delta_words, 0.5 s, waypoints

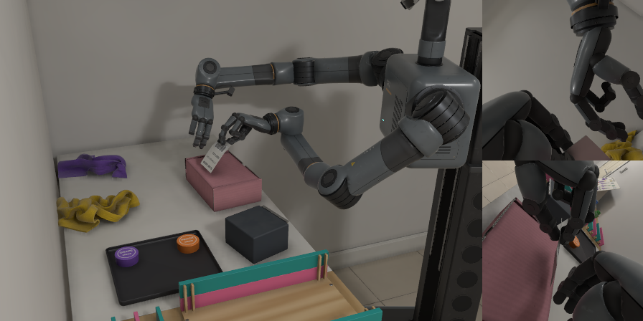R -132 600 1478, -29 95 -6, 13 -2 -99, 25, tips 16 26 123, 25 68 125, 6 67 125, -13 40 67. L -52 576 1417, -71 62 -34, 58 78 22, 0, tips 17 -39 123, 24 -53 124, 6 -51 124, -14 -43 56. Base. Camera 736, 0 41 91, 100 0 0

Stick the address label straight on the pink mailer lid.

R right 36 down 18 near 67 tipaway 0 close 1t500500500i500500499m500500500r500500500 L right 21 down 39 away 10 tipnear 1 cw 2 tipright 1t501493498i500504498m500504498r500500500 B500500500
